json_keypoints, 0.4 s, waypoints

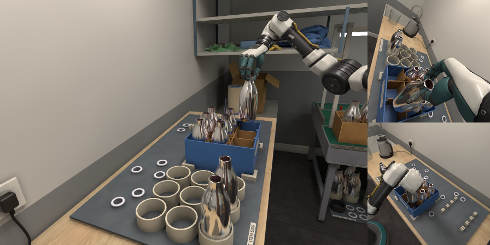R 436 -572 1247, 18 16 -97, 73 64 24, 27, tips 15 24 124, 24 64 125, 6 66 125, -10 42 56, -22 41 51. Base. Camera 607 330 1409, 11 -93 -36, -99 -9 -5
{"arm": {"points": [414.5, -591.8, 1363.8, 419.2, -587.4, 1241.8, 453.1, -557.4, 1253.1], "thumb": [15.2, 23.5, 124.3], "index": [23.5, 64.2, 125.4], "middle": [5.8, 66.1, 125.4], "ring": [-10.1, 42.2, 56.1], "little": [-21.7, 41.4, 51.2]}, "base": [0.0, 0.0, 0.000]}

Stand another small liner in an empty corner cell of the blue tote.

{"arm": {"points": [412.0, -602.0, 1354.1, 421.1, -594.5, 1233.7, 443.8, -573.6, 1240.9], "thumb": [15.3, 42.5, 119.3], "index": [22.1, 56.8, 123.1], "middle": [6.2, 57.6, 122.3], "ring": [-10.1, 43.2, 56.1], "little": [-21.1, 40.6, 51.5]}, "base": [-0.1, -0.2, 0.000]}
